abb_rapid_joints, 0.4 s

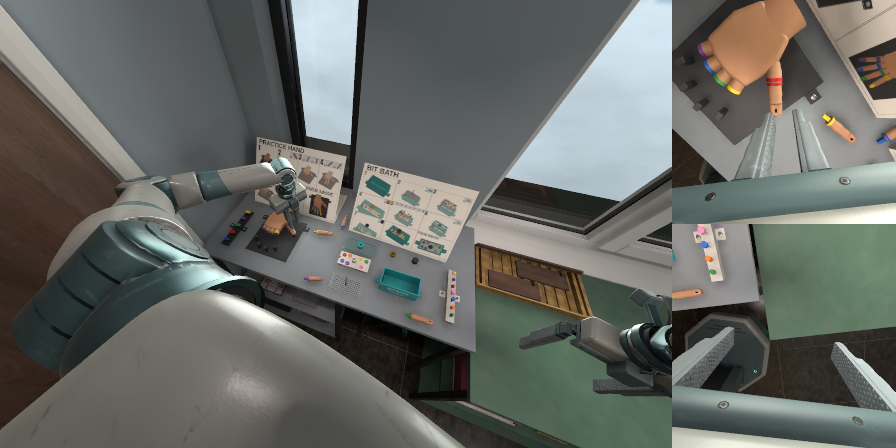R joints 61 64 -74 130 -107 90 -116, 444 -321 244, 1 0 -100, 0 -100 0, 128. L joints 20 65 -37 101 63 -80 102, 476 507 101, 0 1 -100, 97 -23 0, 24. Torso joints 897. Base. Head 35 52. Camera 115 44 815, 50 35 -79, 58 -82 0
T_ROB_R: MoveAbsJ [60.8,63.8,-74.1,129.7,-107.0,89.7,-115.9], vmax, fine, tool0;
T_ROB_R: g_MoveTo 128.0;
T_ROB_L: MoveAbsJ [19.8,64.7,-37.3,100.8,62.8,-80.4,102.0], vmax, fine, tool0;
T_ROB_L: g_MoveTo 23.6;
Set_torso [896.8];
Set_base [0.0,0.0,0.0];
Set_head [35.2,52.1];

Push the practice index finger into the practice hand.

T_ROB_R: MoveAbsJ [60.7,63.8,-74.1,129.7,-107.1,89.6,-115.8], vmax, fine, tool0;
T_ROB_L: MoveAbsJ [28.1,50.3,-35.9,97.5,55.5,-93.3,142.2], vmax, fine, tool0;
T_ROB_L: g_MoveTo 28.6;
Set_base [-0.1,0.0,0.0];
